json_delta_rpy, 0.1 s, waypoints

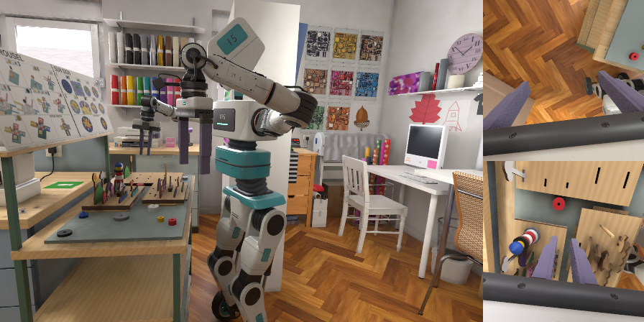R 410 -340 211, 9 -4 -100, -91 40 -9, 24. L 456 420 288, 0 0 -100, 0 -100 0, 128. Base. Camera 712 1050 416, -53 -83 -17, -85 53 4

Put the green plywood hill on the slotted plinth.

{"right": {"position": {"x": 6.3, "y": -36.7, "z": -10.6}}, "left": {"position": {"x": 0.6, "y": -0.2, "z": 0.3}}}
